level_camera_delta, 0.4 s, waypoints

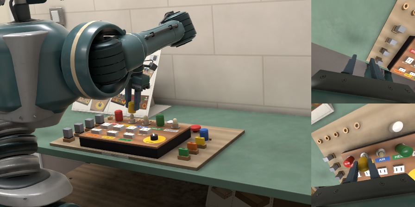R -119 413 1551, -14 98 12, 77 19 -61, 28. L -429 368 1621, 0 100 -1, 92 0 -39, 39. Base. Camera 530, -2 26 97, 100 9 0

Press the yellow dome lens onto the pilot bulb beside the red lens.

R500504499500500501492 L500500500 B500500500
